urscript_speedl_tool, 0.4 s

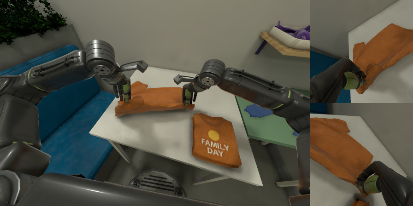R 159 399 349, 0 98 -22, -8 22 97, 0, tips 17 39 125, 21 54 126, 6 51 127, -12 47 122, -28 49 109. L -122 336 318, 0 98 -21, 2 -21 -98, 0, tips 14 -41 125, 21 -53 126, 3 -50 127, -13 -47 122, -28 -49 109. Base. Head 9 49. Camera 494, 0 75 66, 100 0 0

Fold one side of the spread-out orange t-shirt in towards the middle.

speedl(in_tool([-0.001, -0.047, 0.029, 0.19, 0.00, 0.00]), a=5) # right
rq_move(255) # right
set_thumb([0.000, 0.000, 0.000]) # right
set_index([0.000, 0.000, 0.000]) # right
set_middle([0.000, 0.000, 0.000]) # right
set_ring([0.000, 0.000, 0.000]) # right
set_little([0.000, 0.000, 0.000]) # right
speedl(in_tool([0.006, 0.085, 0.056, -0.20, 0.01, -0.05]), a=5) # left
rq_move(255) # left
set_thumb([0.000, 0.000, 0.000]) # left
set_index([0.000, 0.000, 0.000]) # left
set_middle([0.000, 0.000, 0.000]) # left
set_ring([0.000, 0.000, 0.000]) # left
set_little([0.000, 0.000, 0.000]) # left
set_base([0.000, 0.000, 0.000])
set_head([0.00, 0.00])
